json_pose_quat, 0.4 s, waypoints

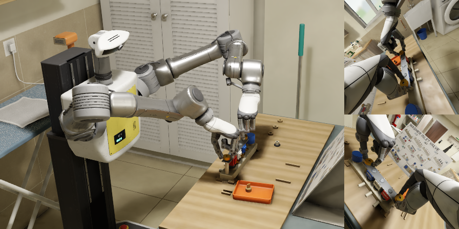R 597 -98 108, 3 0 -100, 95 32 3, 9, tips 15 31 134, 17 66 135, 7 48 70, -11 45 62. L 597 57 108, 0 -3 -100, -25 97 -3, 9, tips 16 -32 134, 18 -67 135, 7 -48 69, -11 -45 61. Base. Camera 1183 -1477 954, -45 79 -42, 88 47 -6
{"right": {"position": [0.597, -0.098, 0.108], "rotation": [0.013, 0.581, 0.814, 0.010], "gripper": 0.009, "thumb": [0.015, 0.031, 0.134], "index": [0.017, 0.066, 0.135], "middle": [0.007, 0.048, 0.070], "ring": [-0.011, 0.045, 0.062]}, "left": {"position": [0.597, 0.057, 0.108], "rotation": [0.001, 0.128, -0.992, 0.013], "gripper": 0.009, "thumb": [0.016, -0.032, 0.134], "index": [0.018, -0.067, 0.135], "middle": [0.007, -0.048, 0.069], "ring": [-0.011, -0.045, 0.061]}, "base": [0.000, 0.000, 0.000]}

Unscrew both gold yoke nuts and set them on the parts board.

{"right": {"position": [0.598, -0.098, 0.108], "rotation": [0.006, 0.279, 0.960, 0.016], "gripper": 0.000, "thumb": [0.015, 0.044, 0.130], "index": [0.019, 0.052, 0.130], "middle": [0.007, 0.049, 0.067], "ring": [-0.011, 0.047, 0.060]}, "left": {"position": [0.596, 0.057, 0.109], "rotation": [-0.007, 0.452, -0.892, 0.018], "gripper": 0.000, "thumb": [0.016, -0.045, 0.130], "index": [0.019, -0.055, 0.131], "middle": [0.007, -0.048, 0.068], "ring": [-0.011, -0.046, 0.060]}}
